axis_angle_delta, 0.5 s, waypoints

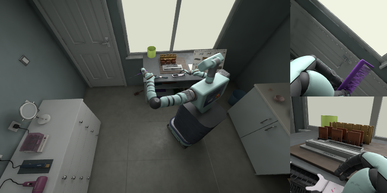R 512 -176 793, 32 62 -72, 94 -33 13, 47, tips 13 10 105, 18 69 105, 3 69 106. L 565 390 1092, 57 0 -82, -82 1 -57, 0, tips 13 -31 104, 18 -41 105, 3 -42 105. Base. Camera -265 820 1996, 50 -27 -82, -52 -85 -4

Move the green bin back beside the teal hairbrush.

right position: 0.8 -3.2 5.2; rotation: -0.98 0.19 -0.11 5.3; gripper: 4.7; thumb: 0.0 0.1 0.0; index: 0.0 0.0 0.0; middle: 0.0 0.0 0.0
left position: 0.0 0.0 0.0; thumb: 0.1 -1.2 -0.5; index: -0.1 0.5 -0.2; middle: 0.0 0.3 -0.2
base: 0.0 0.0 -0.1
